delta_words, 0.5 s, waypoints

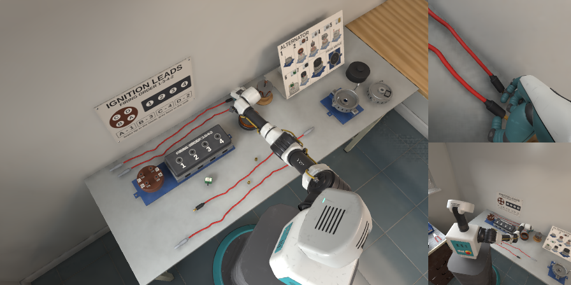R 120 1374 876, 15 99 6, -58 4 82, 15, tips 17 26 106, 17 69 107, 6 43 74, -10 40 66, -22 39 59. Base. Camera 1374, -1 90 43, 100 1 0

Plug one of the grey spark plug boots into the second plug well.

R right 2 down 6 near 3 tipnear 1 tipright 1 close 7t500505500i500495501m500500499r500500500l500500500 B500500500
